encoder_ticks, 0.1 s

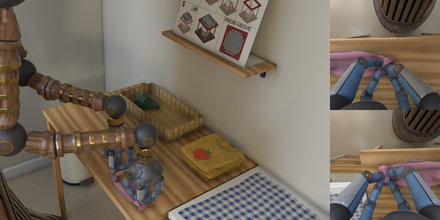R joints 5 -13 11 104 3 -91 -66, 415 -362 30, 0 0 -100, 65 76 0, 11, tips 0 -9 178, 20 1 175, -1 21 175, -13 3 179. L joints -43 7 -9 84 1 -90 12, 398 -154 30, 0 0 -100, -76 65 0, 3, tips 0 3 178, 21 -3 176, -1 -20 175, -13 1 178. Torso joints 594. Base. Camera -43 -1222 998, 45 73 -52, 87 -50 5
2109,1898,2177,3232,2078,1011,1298,11,0,-9,178,20,1,175,-1,21,175,-13,3,179,1561,2124,1940,3002,2061,1020,2183,3,0,3,178,21,-3,176,-1,-20,175,-13,1,178,594,0,0,2048

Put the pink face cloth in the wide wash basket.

2109,1896,2178,3280,2079,964,1299,0,0,21,155,-14,0,150,0,-14,150,32,0,143,1563,2121,1938,3052,2060,972,2185,0,0,-28,154,-16,0,149,0,16,150,27,0,144,594,0,0,2048
